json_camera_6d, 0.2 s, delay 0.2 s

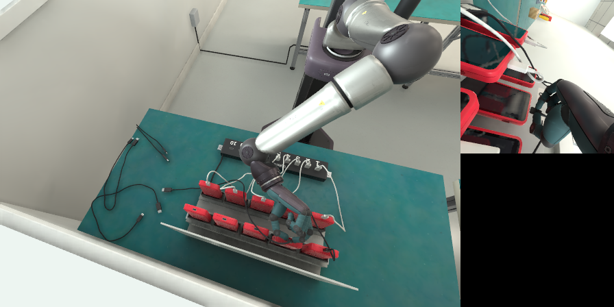R 143 213 499, -15 98 -16, 95 10 -29, 2, tips 16 34 106, 18 57 109, 6 45 63, -10 43 56, -22 41 51. Base. Camera 754, -6 -45 -89
{"arm": {"position": [0.143, 0.213, 0.499], "rotation": [0.271, 0.194, 0.943, 0.950, 0.102, -0.294], "gripper": 0.002, "thumb": [0.016, 0.034, 0.106], "index": [0.018, 0.057, 0.109], "middle": [0.006, 0.045, 0.063], "ring": [-0.010, 0.043, 0.056], "little": [-0.022, 0.041, 0.051]}, "base": [0.000, 0.000, 0.000]}

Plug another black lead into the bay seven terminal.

{"arm": {"position": [0.146, 0.216, 0.504], "rotation": [0.164, 0.173, 0.971, 0.975, 0.124, -0.187], "gripper": 0.000, "thumb": [0.021, 0.052, 0.095], "index": [0.023, 0.037, 0.093], "middle": [0.006, 0.044, 0.063], "ring": [-0.010, 0.043, 0.056], "little": [-0.021, 0.041, 0.051]}, "base": [0.000, 0.000, 0.000]}
